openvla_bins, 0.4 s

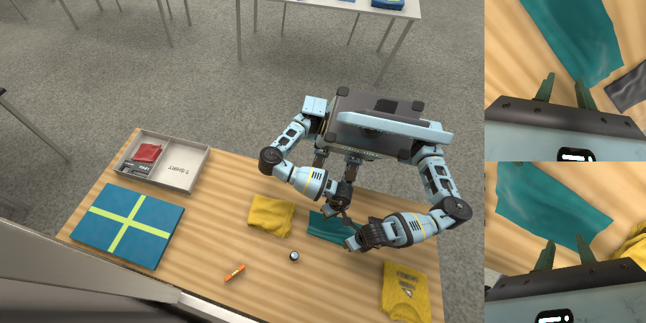R 397 251 1084, 6 61 79, -91 35 -20, 40. L 460 351 1022, -1 46 89, 91 -35 20, 40. Base. Camera 1136, -2 -54 -84

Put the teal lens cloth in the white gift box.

148 121 135 126 158 172 93 116 119 136 133 155 174 93 128 128 128
